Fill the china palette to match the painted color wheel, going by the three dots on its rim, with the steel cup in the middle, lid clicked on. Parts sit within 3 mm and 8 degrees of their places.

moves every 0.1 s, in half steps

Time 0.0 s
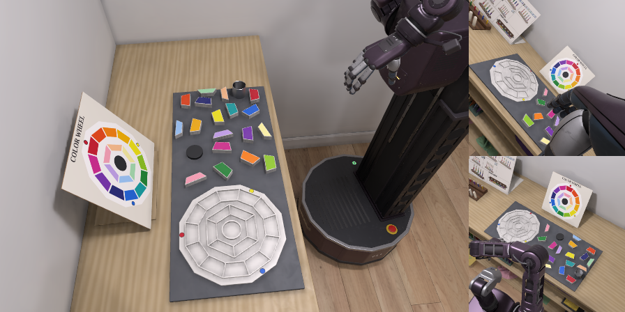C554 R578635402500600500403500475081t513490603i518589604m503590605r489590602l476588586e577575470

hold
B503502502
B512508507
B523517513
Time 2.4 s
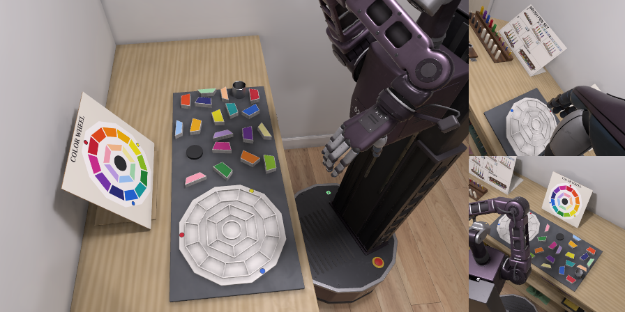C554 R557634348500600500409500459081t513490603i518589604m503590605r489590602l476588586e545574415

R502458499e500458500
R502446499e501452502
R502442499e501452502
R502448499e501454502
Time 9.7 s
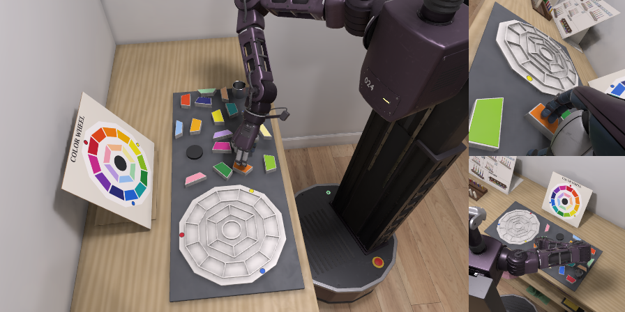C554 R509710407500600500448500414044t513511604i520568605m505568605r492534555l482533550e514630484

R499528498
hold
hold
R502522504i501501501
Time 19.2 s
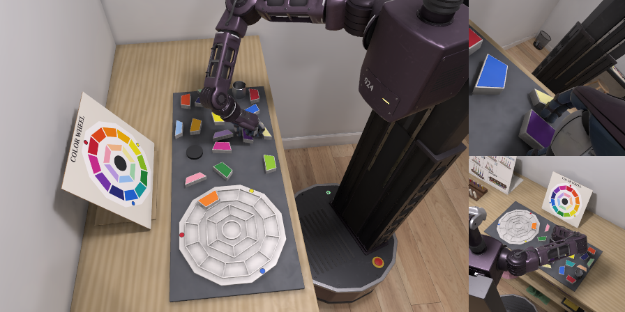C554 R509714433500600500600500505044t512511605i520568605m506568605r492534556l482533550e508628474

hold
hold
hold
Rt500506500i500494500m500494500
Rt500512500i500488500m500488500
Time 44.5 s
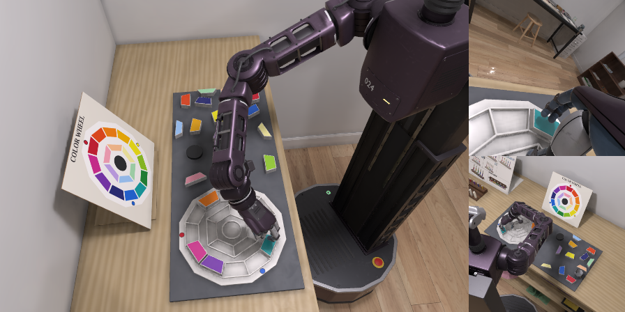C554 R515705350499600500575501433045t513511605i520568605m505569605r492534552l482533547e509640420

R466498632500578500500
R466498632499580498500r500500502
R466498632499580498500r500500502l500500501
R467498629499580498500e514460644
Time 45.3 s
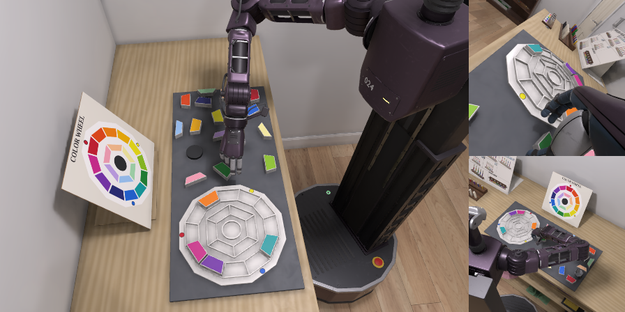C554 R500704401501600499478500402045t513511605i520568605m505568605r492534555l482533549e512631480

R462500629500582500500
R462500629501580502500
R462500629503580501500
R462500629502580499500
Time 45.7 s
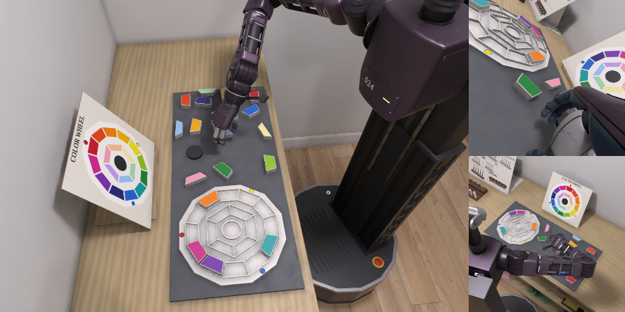C554 R493704426500600500431500427045t513511605i520568605m505568605r492534555l482533549e526630498

R462500629500582500500
R462504625500578500500
R469516602501564502500
R477530573503548501500
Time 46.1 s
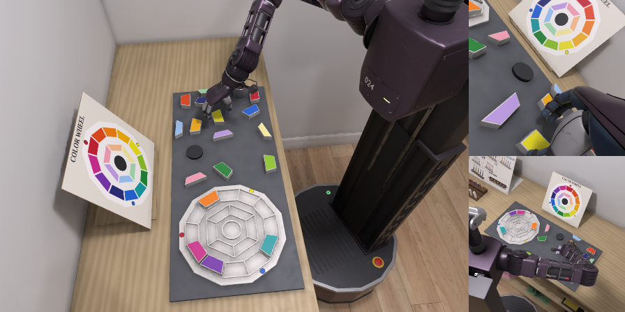C554 R486706449500600499406500467045t513511605i520568605m505568605r492534555l482533549e535626506

R490526538502526499500
hold
hold
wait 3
R498500496
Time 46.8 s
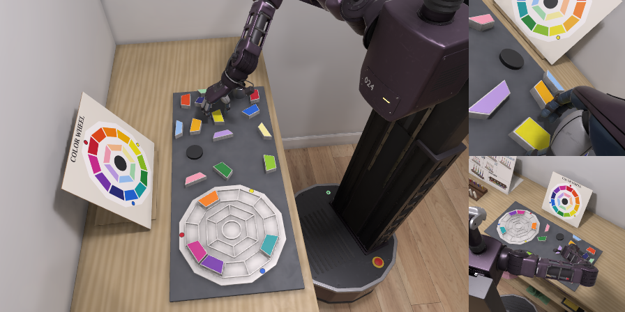C554 R485709452500600500403500474045t513511605i520568605m505568605r492534555l482533549e535626506

hold
R500498496
hold
R501498497
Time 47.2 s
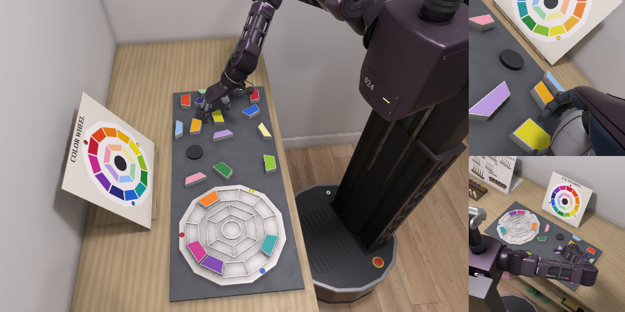C554 R485709451500600500403500474045t513511605i520568605m505568605r492534555l482533549e535627506

hold
R499502498
R500518500
R501534502
R501530502
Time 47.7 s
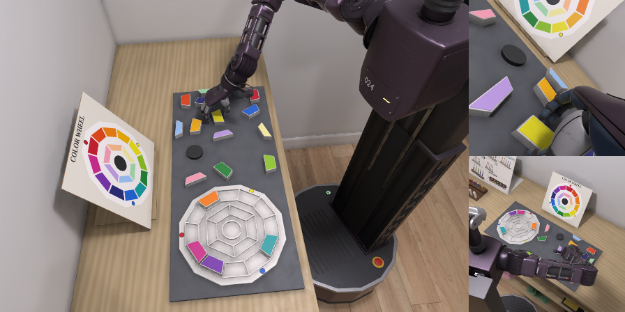C554 R485712452500600500403500474045t513511605i520568605m505568605r492534555l482533549e534628505

hold
hold
hold
Rt500506500i500494500m500494500
Rt500512500i500488500m500488500
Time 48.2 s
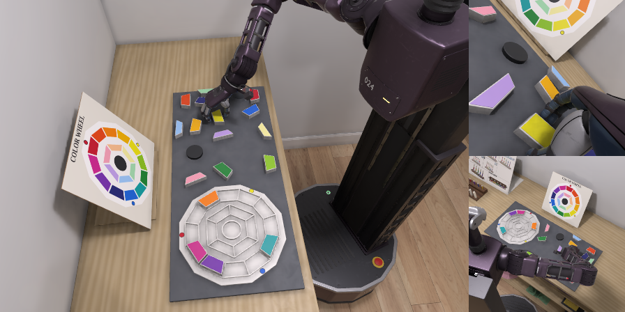C554 R484714452500600500403500474040t513513605i520565605m505565605r492534555l482533549e534629505

Rt500512500i500488500
Rt500502500i500499500m500499500
Rt500507498i499498499m500499499r500500499
Rt501512497i499496498m500496498r500500497l501500498
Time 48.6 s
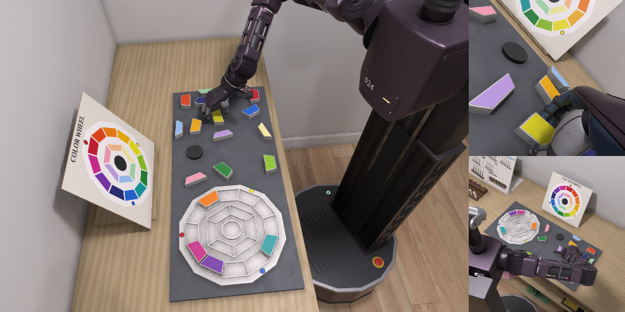C554 R484714452500600500403500474029t513519604i520560605m505560605r492534555l482533549e534629505

Rt501513497i499493498m500494498
R501498497t501512497i499492498m500493498
R501492497r500500498l500500498
R501468497r500500498
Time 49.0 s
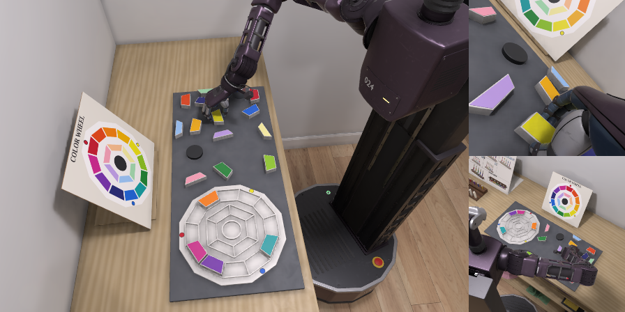C554 R484713452500600500403500474027t513520604i520559605m506559605r492534552l482533547e534629505

R502446495500498500500i500493499r500500498l500500498
R509444469500490500500
R519458438500480500500r500500498l500501498
R527478400500468500500e471516476
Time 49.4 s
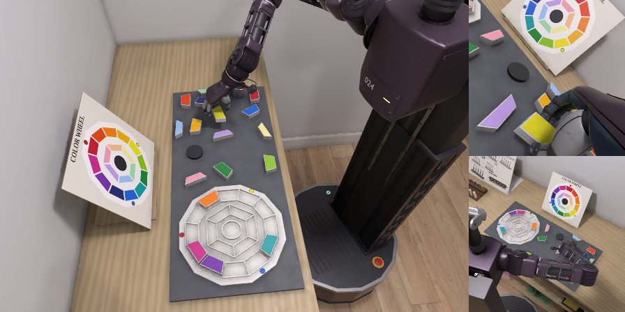C554 R487704444500600500406500466027t513519604i520559605m506559605r492534550l482534545e535626506

R535490379500462500500e457528461
R538498366500458500500r500501499l500501498e447534450
R540500366500458500500
R541500365498456501500
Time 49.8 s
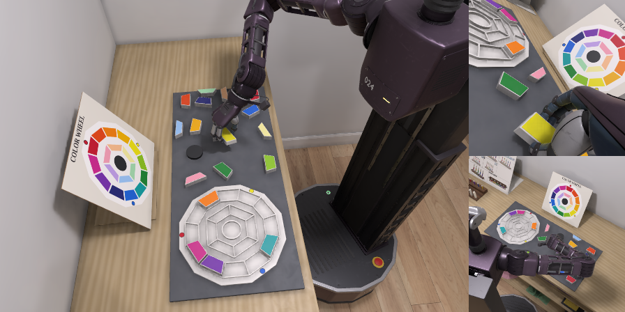C554 R494703419500600500419500442027t513519604i520559605m506559605r492534548l482535543e525632497

R540498367498456501500
R540498366500458500500r500501499
R540498366500458500500e447530403
R540500366500458500500e450524395
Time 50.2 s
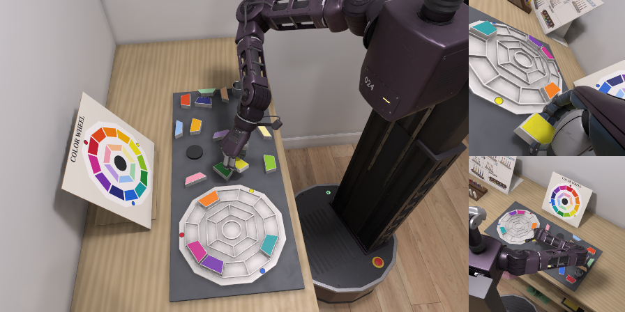C554 R501703394500600500439500421027t513519604i520559605m506559605r492535547l482535543e515640480

R540502370500458500500e458520394
R533512393500466500500e472520409
R525522423498476501500e485518432
R514518460498488501500e496514464
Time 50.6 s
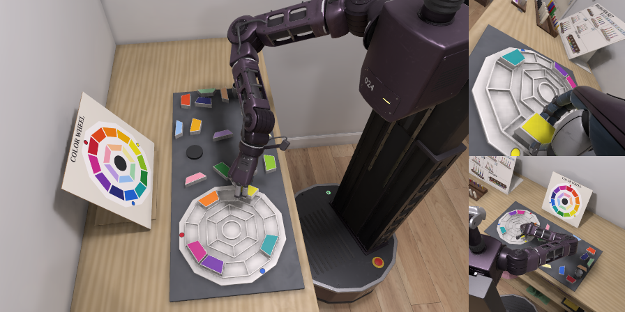C554 R507706375500600500456500410027t513519604i520559605m506559605r492535547l482535543e509644462

R506508486
hold
R502500499
R502500499500500500500
R502502499
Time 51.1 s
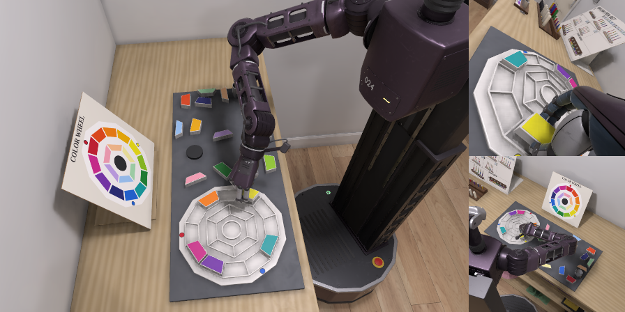C554 R507707374500600500457500410027t513519604i520559605m506559605r492535547l482535543e509645460

R503506501
R503510501
R503512501
R504512498
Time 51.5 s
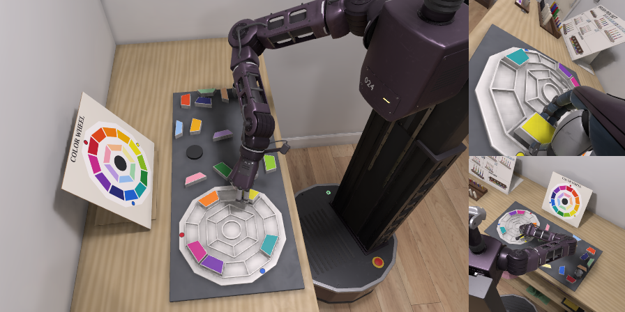C554 R507708375500600500457500410027t513519604i520559605m506559605r492535547l482535543e510646460

R504512498
R504512498
R502512499
R502512499
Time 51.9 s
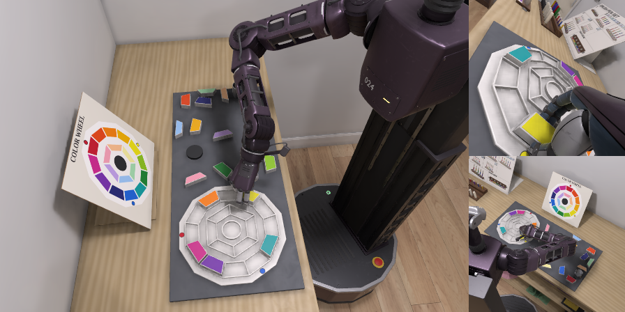C554 R508711375500600500457500410027t513519604i520559605m506559605r492535547l482535543e510647460

R502508499
hold
hold
R502504499t501508498i499496499m499496499
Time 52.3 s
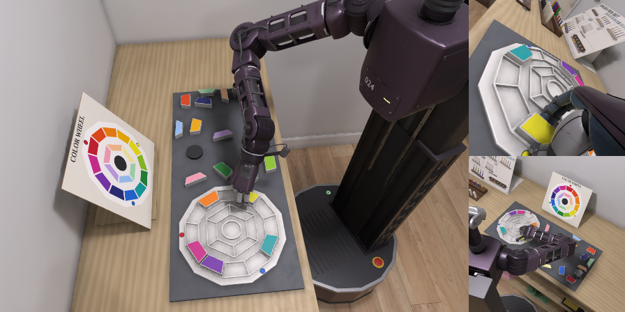C554 R508712375499600499457499410027t513519604i520559605m506559604r492535547l482535543e510648460

Rt500502500i500499500m500499500
Rt500499500i500502500m500502500
R501502502t500497500i500504500m500504500
R503486501t500494500i500508500m500508501r500500501l500500501
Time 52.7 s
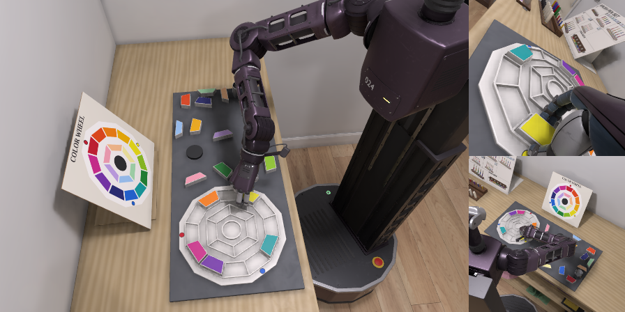C554 R508712375500600500457499410032t513516604i520561605m505561604r492535547l482535543e510648460

R497468504502502499500t500493500i500510500m500510501r500498502l500499503
R481458525500512500500t500495500i500507500m500507501r500499505
R462464554500522500500i500502500m500502500r500499504l501498504
R440478587500534500500l500499502e513470574
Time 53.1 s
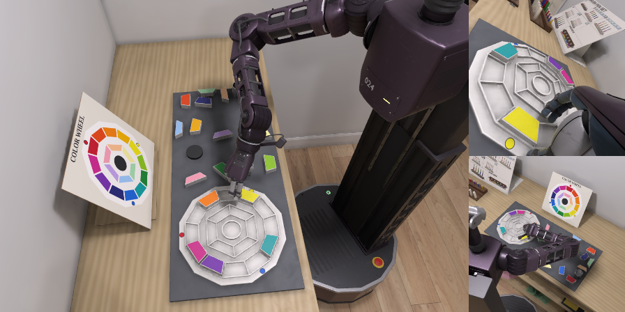C554 R503705381500600500449500414045t513511604i520569605m505568605r492534552l482533546e510644465

R428494604500542500500m500499500r500500502e520472579
R433514592500538500500l500500501
R452528567500528500500r500500502
R474524534500516500500r500500503l501500503
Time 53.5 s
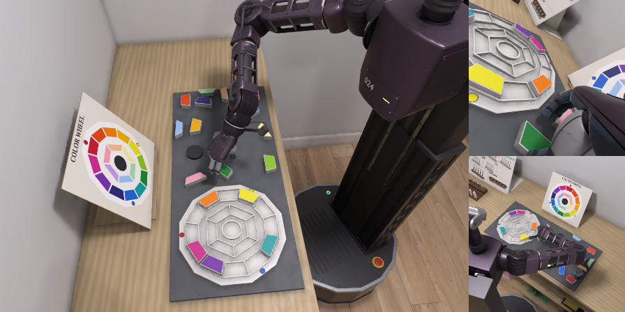C554 R491708398500600499431500428045t513511604i520568605m505568605r492534554l482533548e514641478

R491512513
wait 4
R504500498
hold
hold
hold
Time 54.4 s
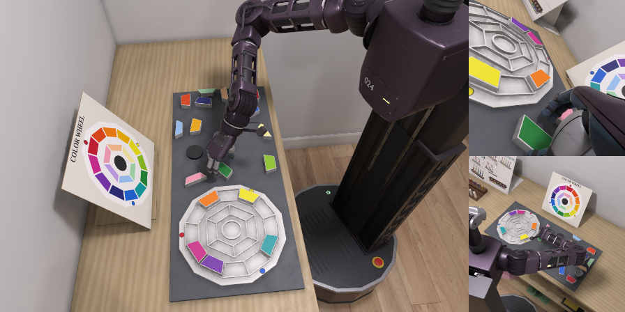C554 R490709398500600499430499429045t513511604i520568605m505568605r492534556l482533550e515642479

R502518499
R503534501
R503530501
R502512499
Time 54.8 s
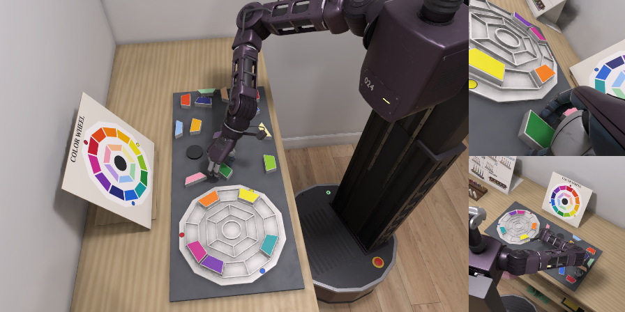C554 R491713399500600499430500429045t513511604i520568605m505568605r492534556l482533550e516644478

hold
hold
hold
Rt500512500i500488500m500488500
hold
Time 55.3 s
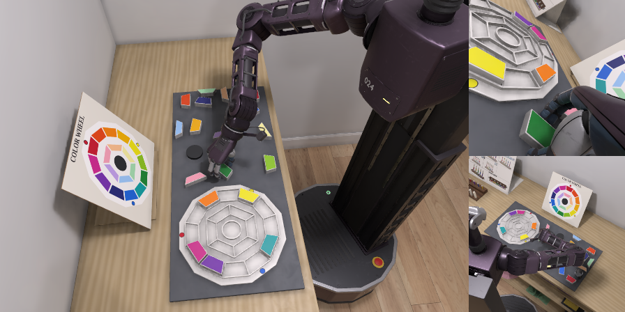C554 R491714399500600499430500429041t513512604i520566605m505566605r492534556l482533550e516644478

Rt500512500i500489500m500489500
Rt500502499i499500499m500500499r500500499
Rt501508498i499498499m500499498r500500498l500500498
Rt501513497i499496499m500496498r500500497
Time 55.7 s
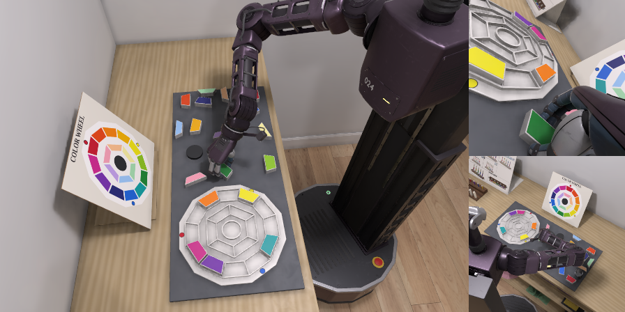C554 R491714399500600499430500429029t513519604i520560605m506560605r492534555l482533549e516644478

hold
R502498499i499493499m499493499r500500498l500500498
R502482499t500512497i499492498m499492498r500500498
R502456499r500500498l501500498
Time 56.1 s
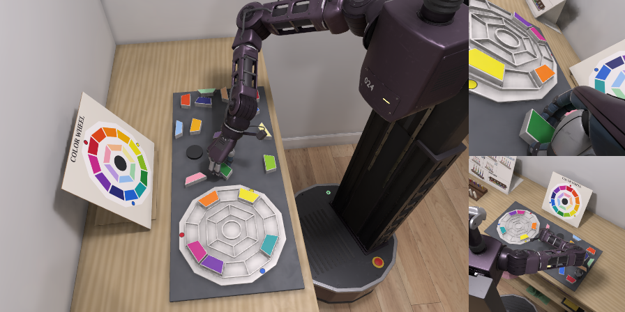C554 R490712399500600499430499429027t513520604i520559605m505559605r492534552l482533547e515644478

R506442490501488502500r499500498l500500498
R516450479500470500500
R527468463502446499500t501513497r500500498l500500498
R534486450502426499500e470460470
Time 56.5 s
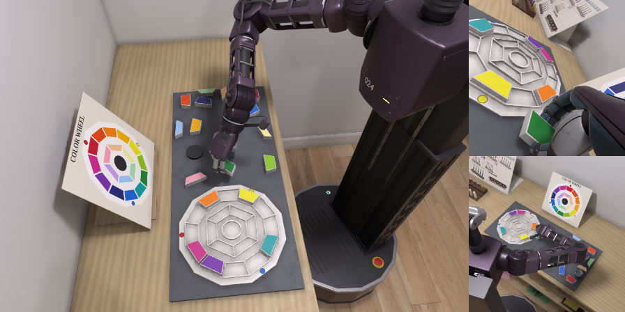C554 R494703394500600500449500414027t512519604i520559605m505559605r492534550l482533545e513638478

R541496442500414500500r500501498l500501498e461456448
R542498440500410500500e458450436
R542498440500410500500e461456423
R539498439500410500500e468478415
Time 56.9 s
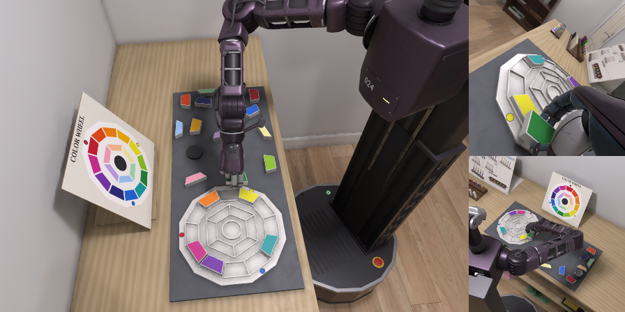C554 R502703383500600500505500400027t512519604i520559605m505559605r492535548l482534543e506630467

R541498438499410498500r500501499l500501499
R544498439499410498500
R547498440499408498500
R547500440498408501500
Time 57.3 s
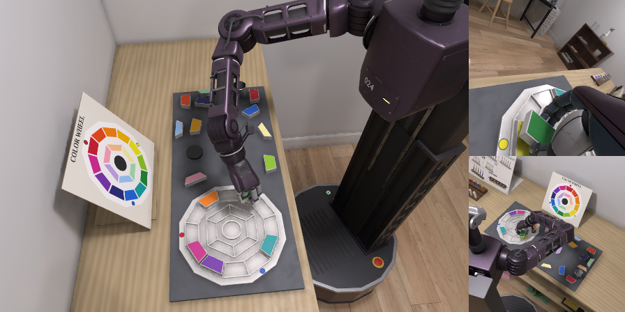C554 R509703372500600500561500421027t512519604i520559605m505559605r492535547l482535542e503633451

R546500438498408501500e504524387
R544498439500408500500e511514379
R542498440500410500500e520510371
R544498439500408500500e532502365
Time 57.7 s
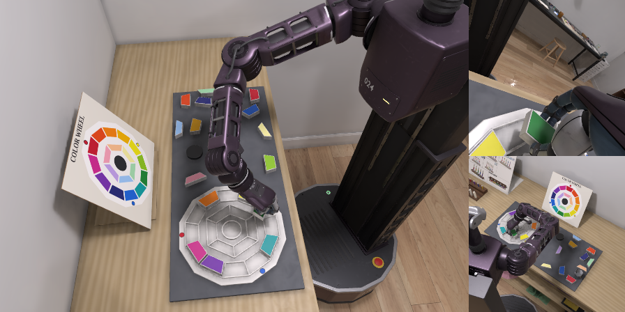C554 R517703360501600500595499470027t512519604i520559605m505559605r492535547l482535542e505637428

R541506447500420500500e538492371
R531518458501438502500e540492394
R519522475501460502500e533498426
R510514489
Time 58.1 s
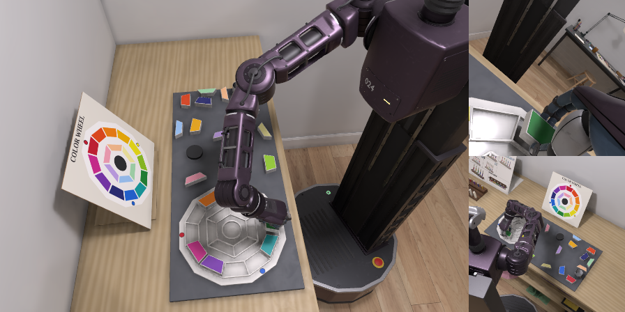C554 R522706353501600501600499506027t512519604i519559605m505559605r492535547l482535542e513636407

R503504496498494501500
hold
hold
hold
R503502501
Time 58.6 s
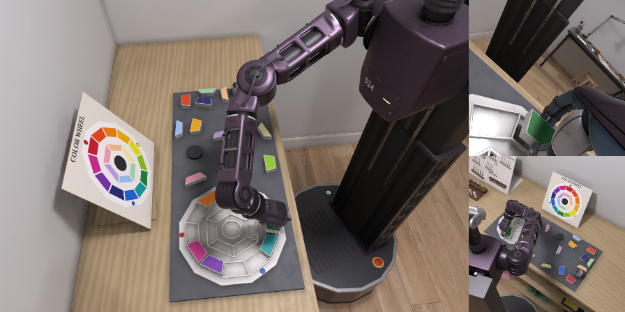C554 R523707353500600500600500509027t512519604i519559605m505559605r492535547l482535542e513637406

R505508502
R505512502e503500496
R503512501
R502512499
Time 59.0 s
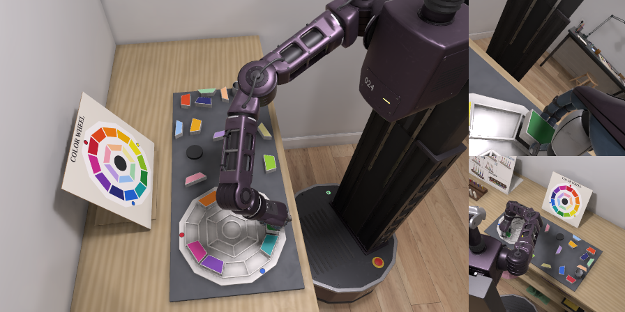C554 R523708353500600500600500509027t512519604i519559605m505559605r492535547l482535542e514637405

R503512501
R503512501
R503512501
R502510499
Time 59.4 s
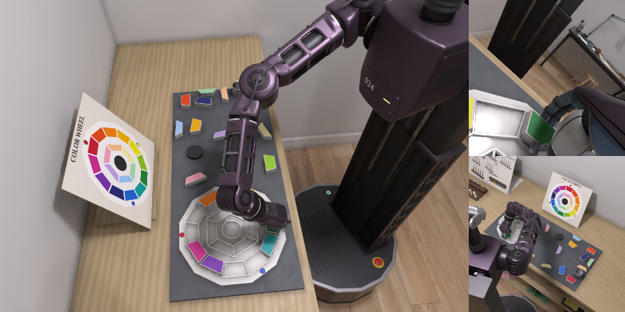C554 R523711353500600500600500509027t512519604i520559605m505559605r492535547l482535542e515639405

hold
R502502499
hold
hold
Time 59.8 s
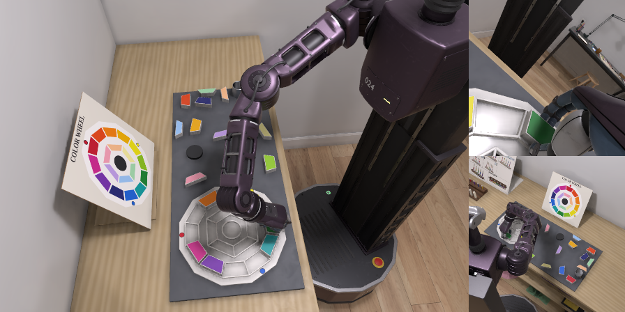C554 R523712353501600500600500509027t512519604i519559605m505558605r492535547l482535542e515639405

Rt500508498i500496499m500496499
R502504499t500501500i500499500m500499500
Rt500498500i500502500m500502500
R500500500t500497500i500504500m500504500
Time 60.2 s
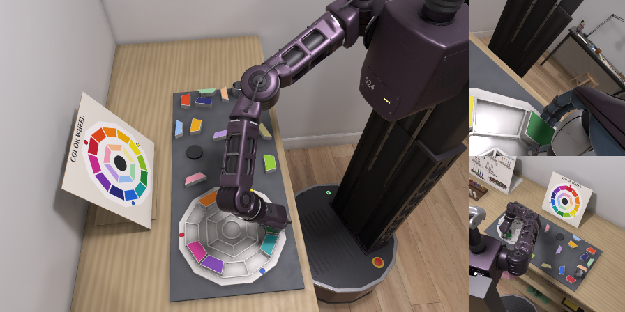C554 R523712353501600500600499509030t512517604i520559605m505559604r492535547l482535542e515639405

R500484500t500494500i500509500m500509501r500500501l500499501
R502468504t500493500m500510501r500499504l501498502
R503460530t500495500r500499503l500499503
R504464560m500502500r500499506l501498504e455462568
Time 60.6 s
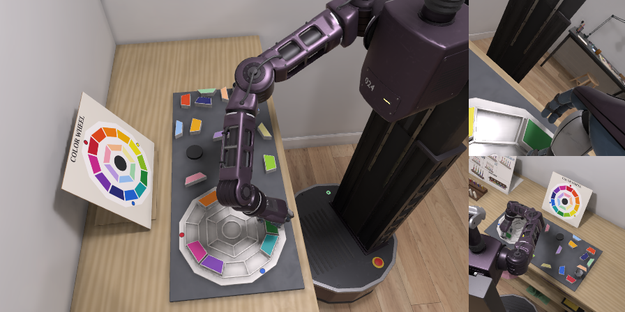C554 R523706356500600500600500509045t512510604i520568605m505569605r492534550l482534545e512636408

R506478595l500499505e450464595
R510490617
R510498631r500500502
R510500631l500500501e477482622
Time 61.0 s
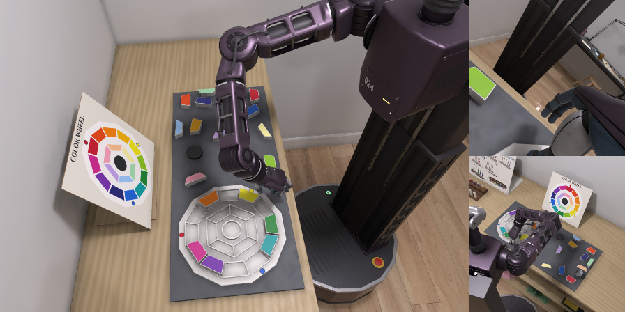C554 R524704375500600499600500509045t512510604i520568605m505568605r492534555l482533549e503630429

R510500631e486478618
R511502628502502499500
R510516604
R507528574l501500501
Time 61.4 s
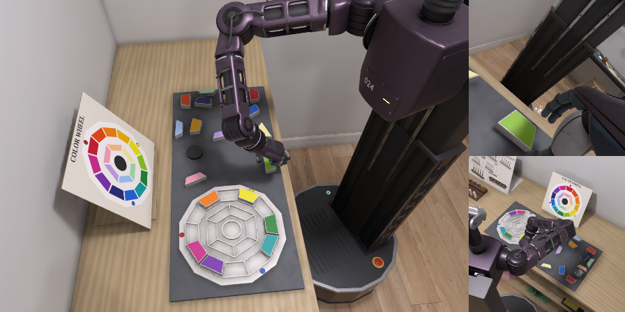C554 R525706401500600499600500507045t512510604i520568605m505568605r492534555l482532549e502627450

R506526539
hold
hold
hold
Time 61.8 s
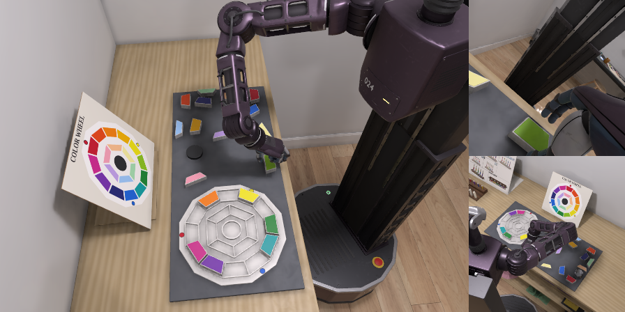C554 R525709404500600500600500508045t512510604i520568605m505568605r492534555l483532550e503629454

R503518501
R503534501500498500500
R503530501
hold
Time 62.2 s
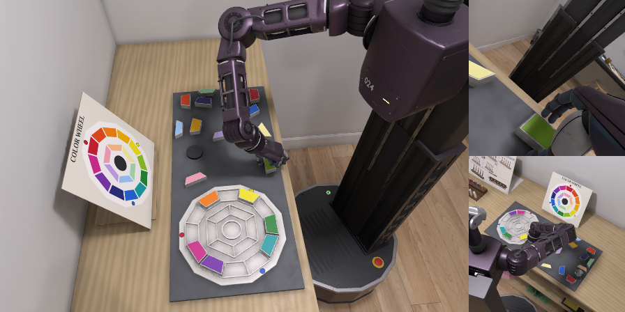C554 R525713404500600500600500509045t512510604i520568605m505568605r492534555l483532550e503632453

hold
hold
Rt501506500i500494500m500494500
Rt501512500i500488500m500488500
Rt500512500m500488500
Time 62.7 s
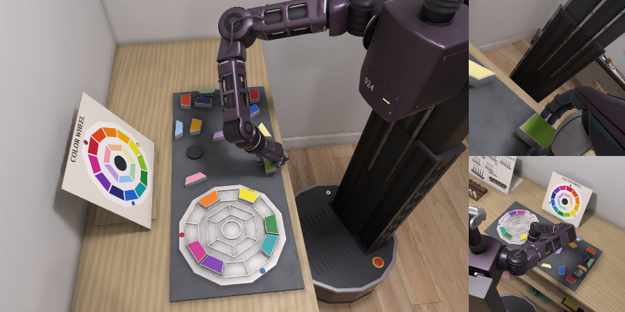C554 R526713404500600500600500509036t513515604i520563605m505563605r492534555l483532550e503632453

Rt500502500i500499500m500499500
Rt500505499i500500499m500500499r500500499l500500499
Rt501511497i499497499m500497498r500500497l500500498
Rt501512497i499495499m500495498
Rt501512497i499493499m500493498l501500498
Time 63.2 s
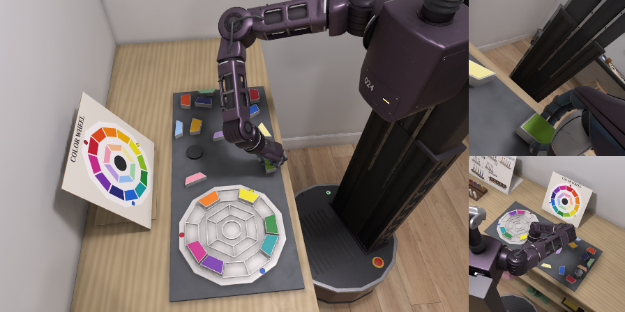C554 R525713404500600500600500509028t513520604i519560605m505560605r492534553l482533549e503632453

R502492499i500492499m500492498r500500498l501500498
R502470499r500500498e495476504
R501446497500504500500r500500498l500500498
R499444489500520500500m500494498r500500498l500500498
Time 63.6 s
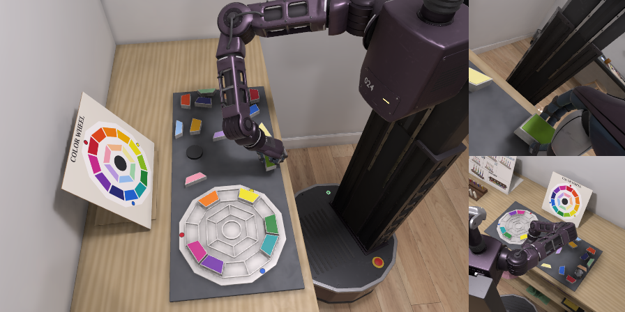C554 R525709404500600500600500508027t513519604i520559605m505559605r492534551l483533546e503628454

R499458479500540500500
R495478467500562500500r500500498l500501498
R493490459500576500500e504494522
R494498456500584500500
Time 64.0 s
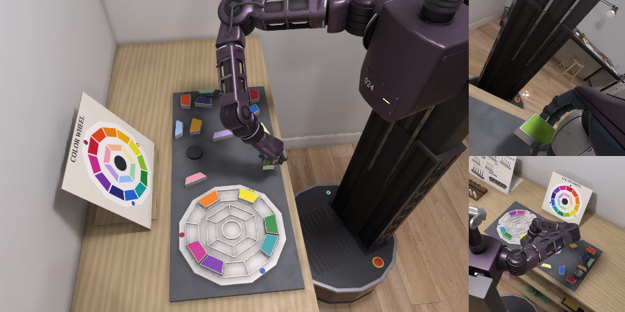C554 R525703400500600500598500479027t513519604i520559605m505559605r492534549l482533545e503626459

R494500454500586500500r499501499l500501499
R494500454500588500500e502490514
R494500456500584500500e496476497
R494500461500578500500
